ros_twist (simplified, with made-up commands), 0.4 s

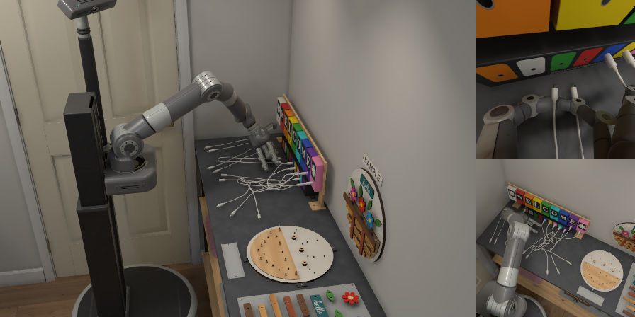R 734 259 859, 55 -27 -79, -31 -95 10, 4, tips 0 -17 158, 30 124 158, 0 11 160, -30 124 158. Base. Camera 215 -1890 2144, 13 85 -50, 99 -16 -1

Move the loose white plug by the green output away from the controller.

twist: {linear: {x: -0.001, y: 0.001, z: 0.016}, angular: {x: 0.00, y: 0.00, z: 0.00}}
gripper: {position: 0.000}
thumb: {thumb_x: 0.000, thumb_y: 0.021, thumb_z: -0.012}
index: {index_x: 0.000, index_y: -0.024, index_z: 0.018}
middle: {middle_x: 0.000, middle_y: -0.028, middle_z: -0.022}
ring: {ring_x: 0.000, ring_y: -0.018, ring_z: 0.013}
cmd_vel: {linear: {x: 0.000, y: 0.000}, angular: {z: 0.000}}
